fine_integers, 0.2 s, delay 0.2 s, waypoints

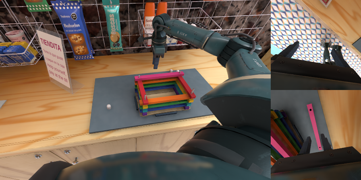R 495 -442 112, 1 0 -100, 85 -53 1, 34. L 420 419 337, 0 0 -100, 0 -100 0, 110. Base. Head -34 46. Camera 97 -45 474, 58 -39 -71, -56 -83 0
49538,-44194,11170,27417,15264,151,3378,42026,41899,33668,31415,0,3,11000,0,0,0,-5891,7960

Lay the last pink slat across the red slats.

50187,-43007,4223,27328,15360,169,3378,42027,41892,33669,31414,2,3,11000,7,45,3,-5885,7962
